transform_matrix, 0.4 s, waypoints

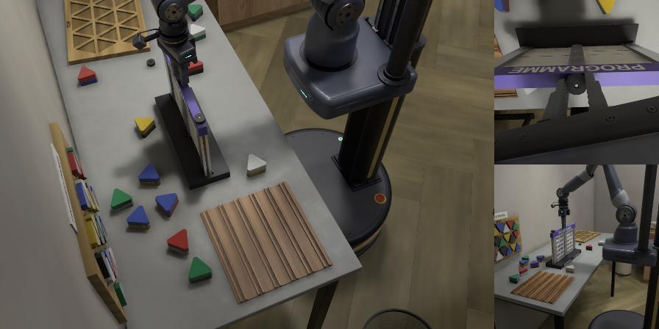R 491 -3 258, 0 0 -100, 25 -97 0, 26. Base. Camera 676 913 1167, -21 -53 -82, -93 38 -1
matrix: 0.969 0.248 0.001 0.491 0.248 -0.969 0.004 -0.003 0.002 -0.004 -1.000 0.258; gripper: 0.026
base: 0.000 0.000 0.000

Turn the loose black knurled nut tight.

matrix: 0.879 0.476 -0.001 0.492 0.476 -0.879 0.004 -0.004 0.001 -0.004 -1.000 0.259; gripper: 0.041
